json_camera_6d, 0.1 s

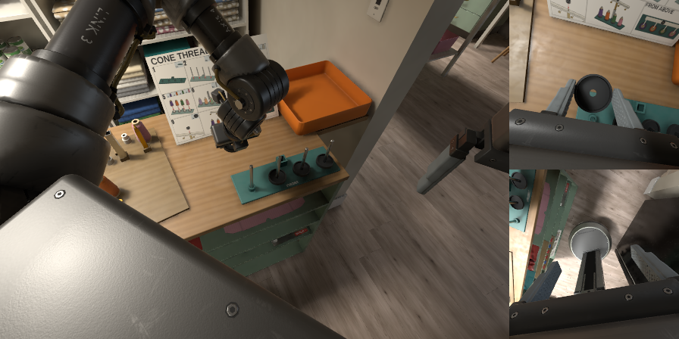R 272 42 284, 0 58 81, 87 40 -29, 110. L -62 -80 664, -18 12 98, 93 -30 21, 57. Base. Head 29 54. Camera 1524, 0 -58 -81
{"right": {"position": [0.272, 0.042, 0.284], "rotation": [0.489, -0.708, 0.510, 0.872, 0.397, -0.285], "gripper": 0.110}, "left": {"position": [-0.062, -0.080, 0.664], "rotation": [-0.316, -0.947, 0.061, 0.931, -0.297, 0.211], "gripper": 0.057}, "base": [0.000, 0.000, 0.000], "head": [0.511, 0.947]}

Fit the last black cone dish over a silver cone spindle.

{"right": {"position": [0.271, 0.042, 0.284], "rotation": [0.489, -0.709, 0.508, 0.872, 0.398, -0.285], "gripper": 0.110}, "left": {"position": [-0.026, -0.052, 0.637], "rotation": [-0.317, -0.946, 0.065, 0.931, -0.297, 0.213], "gripper": 0.047}, "base": [0.000, 0.000, -0.001], "head": [0.511, 0.946]}
